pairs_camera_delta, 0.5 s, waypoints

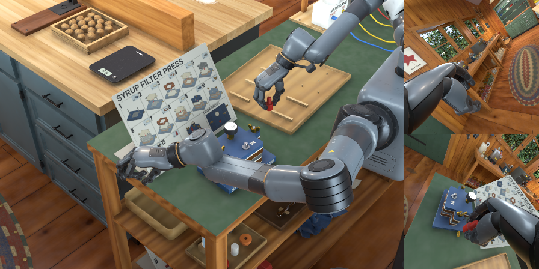R 215 -100 1822, 5 76 65, -94 25 -23, 13, tips 17 30 123, 25 62 124, 6 57 124, -13 38 60. L -172 108 1460, -43 67 60, 90 38 22, 40, tips 17 -18 124, 26 -75 125, 6 -75 124, -13 -40 66. Base. Camera 1294, -3 -76 -65

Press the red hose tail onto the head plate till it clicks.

R: position x=-62 y=+69 z=-69 rotation rx=-0.2 ry=-0.2 rz=+0.2 grip=-12 thumb thumb_x=+3 thumb_y=+28 thumb_z=-11 index index_x=-1 index_y=-15 index_z=-6 middle middle_x=+0 middle_y=-14 middle_z=-7 ring ring_x=+0 ring_y=+0 ring_z=+0 | L: position x=+0 y=+0 z=+0 thumb thumb_x=-1 thumb_y=+0 thumb_z=+0 index index_x=+0 index_y=+0 index_z=+0 middle middle_x=+0 middle_y=+0 middle_z=+0 ring ring_x=+0 ring_y=+0 ring_z=+0 | base forward=+0 left=+0 turn_left=+0.0
